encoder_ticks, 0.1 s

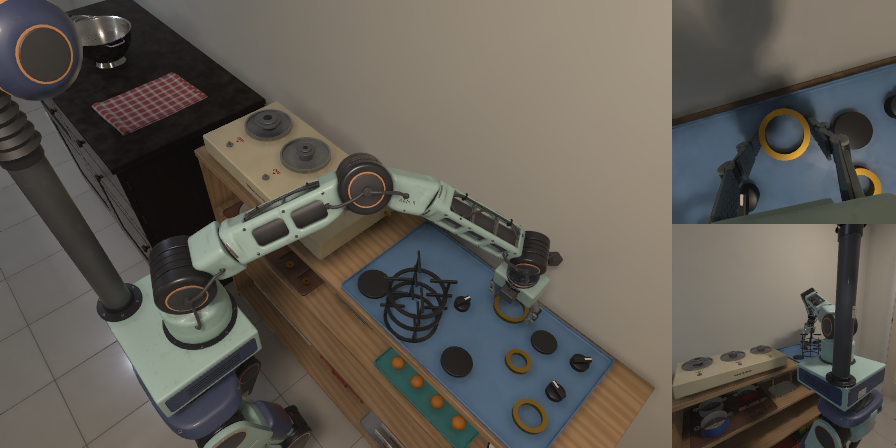R joints 21 64 -32 62 48 53 -61, 628 -382 26, 28 -1 -96, -1 -100 1, 81. Torso joints 405. Base. Camera -72 -527 980, 43 49 -76, 75 -66 1
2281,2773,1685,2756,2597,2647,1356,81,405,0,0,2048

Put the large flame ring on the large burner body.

2277,2758,1681,2761,2590,2657,1362,72,405,0,0,2048
